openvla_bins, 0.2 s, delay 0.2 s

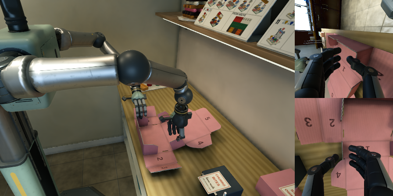R 143 182 919, -4 82 58, -28 -56 78, 25, tips 0 -22 145, 23 21 147, 0 21 147, -23 21 146. L -36 100 1087, 19 88 -43, -13 46 88, 14, tips 0 16 145, 23 -16 146, 0 -16 146, -23 -16 146. Base. Camera 730, 0 -86 -50

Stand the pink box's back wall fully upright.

128 132 131 128 128 128 21 128 131 128 128 125 128 128 125 128 128 125 128 128 128 128 128 128 128 71 128 128 128 128 128 128 128 128 128 128 128 128 128 128 128
